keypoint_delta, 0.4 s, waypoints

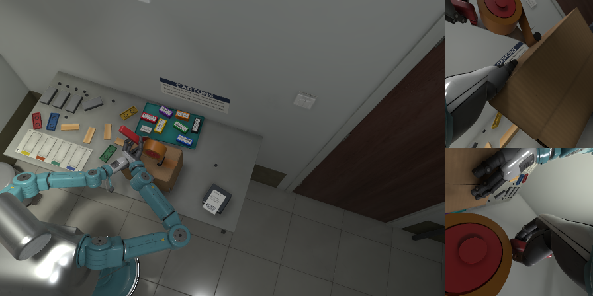R -277 1388 642, 27 3 96, -94 24 26, 15, tips 5 30 123, 21 56 124, 6 63 125. L -345 1623 610, 32 89 33, -59 46 -66, 30, tips 56 -104 74, 27 -143 97, 5 -153 102. Base. Camera 1758, 7 91 40, 100 -8 0

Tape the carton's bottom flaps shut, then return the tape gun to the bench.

R471501510486506503513498496t522528489i499488495m498486494 L502511501495501501491507496t500500501i500503504m499505506 B500500500
